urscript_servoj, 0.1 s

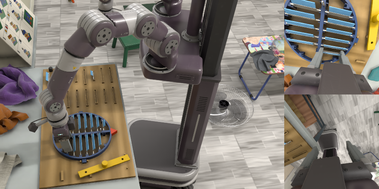R joints -16 20 23 124 0 13 16, 332 -112 88, 0 0 -100, 0 -100 0, 94. L joints 44 44 23 81 -5 39 158, 355 489 42, -13 -4 -99, -30 96 0, 53. Torso joints 704. Base. Camera 45 1221 1072, 5 -70 -71, -99 -12 5
servoj([-0.2739, 0.3448, 0.4056, 2.1684, -0.0009, 0.2232, 0.2747]) # right
rq_move(0) # right
servoj([0.7636, 0.7598, 0.4017, 1.4088, -0.0923, 0.6887, 2.7527]) # left
rq_move(110) # left
set_torso([0.704])
set_base([0.000, 0.000, 0.0000])

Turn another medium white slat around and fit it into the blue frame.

servoj([-0.2746, 0.3444, 0.4054, 2.1686, -0.0016, 0.2237, 0.2761]) # right
servoj([0.7642, 0.7614, 0.4031, 1.4091, -0.0926, 0.6869, 2.7523]) # left
rq_move(83) # left
set_base([0.000, 0.000, 0.0001])
